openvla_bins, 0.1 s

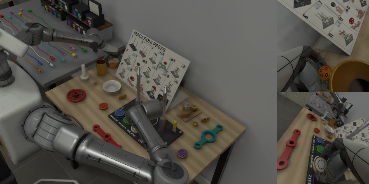R -5 158 1343, -2 75 67, -36 -63 69, 41, tips 14 20 134, 26 77 136, 6 76 135, -12 47 60. L -156 -173 1820, -1 74 67, -99 9 -12, 46, tips 13 -17 134, 26 -80 136, 7 -79 135, -11 -43 71. Base. Camera 1869, 2 -74 -67

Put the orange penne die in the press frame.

129 125 134 128 138 137 64 128 128 128 128 128 128 128 128 128 128 128 128 128 128 128 128 128 128 71 127 132 129 128 130 128 129 125 128 128 128 128 128 128 128
